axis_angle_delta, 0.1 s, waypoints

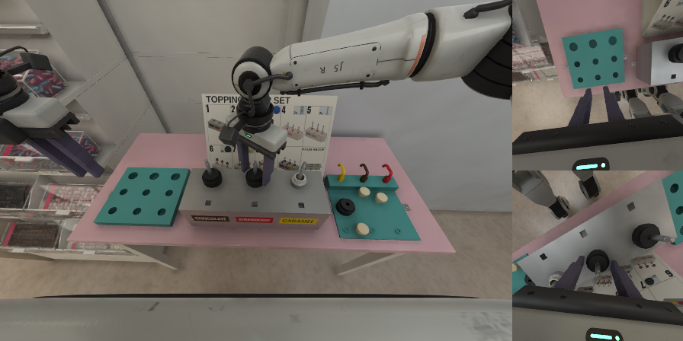R 429 2 138, -1 0 -100, 62 78 -1, 63. L 385 384 207, 0 0 -100, -3 -100 0, 28. Base. Head 0 52. Camera 145 0 515, 61 0 -79, 0 -100 0

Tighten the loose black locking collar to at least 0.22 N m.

right position: 0.0 0.0 0.0; rotation: 0.00 0.00 1.00 27.0
left position: 0.0 -0.1 0.1; rotation: 0.96 -0.27 0.08 0.3
base: -0.1 0.0 0.0
head: 0.9 -0.2
